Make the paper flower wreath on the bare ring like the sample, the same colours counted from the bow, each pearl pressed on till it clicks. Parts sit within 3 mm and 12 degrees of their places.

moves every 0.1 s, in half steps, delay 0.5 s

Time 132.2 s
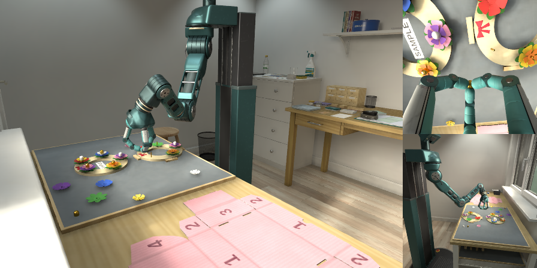C515 R449586495500600500600500497007t500488636i511506636m490506636e482560550

R549504551501468498500
R537502537500476500500
R519502519
R506502506501496498500
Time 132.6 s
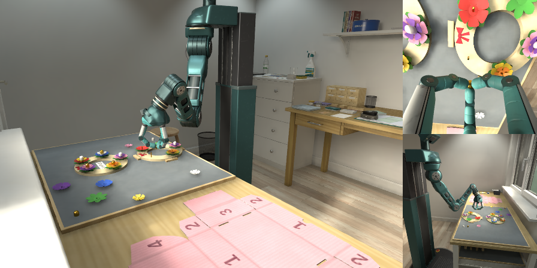C515 R461586507500600499597500524007t500488636i511506636m490506636e489570562

hold
hold
R500516500
R500532500
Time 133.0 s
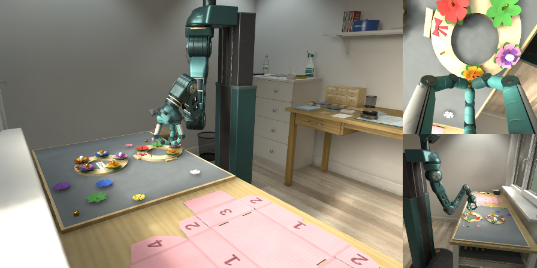C515 R471587518500600500589500546007t500488636i511506636m490506636e493575573

R500534500
R500522500
R500512500t500504498i494495495m506496495
Ri494495495m506496495
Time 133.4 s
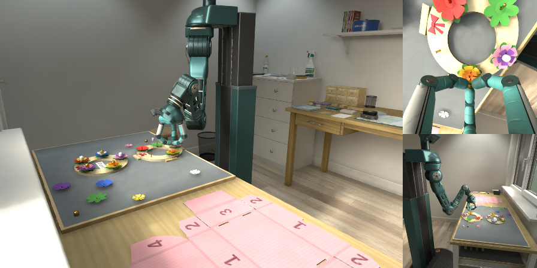C515 R472587519501600500588500547007t500488636i511506636m490506636e494576574

Ri494495496m506496496
Ri494495496m506496496
Rt500505497i493494494m507495494
R500506500t500509494i488492490m512492490
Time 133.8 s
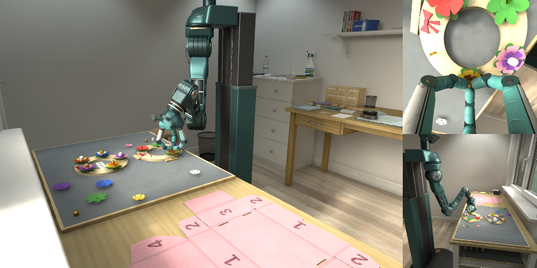C515 R472593519501600500588499547007t500488636i511506636m490506636e494577578

R500512500t500511493i485490487m515490487
R500518500i485490487m515490487
R500524500t500511493i485490487m515490487
R500526500t500511492
R500528500i485491488
hold
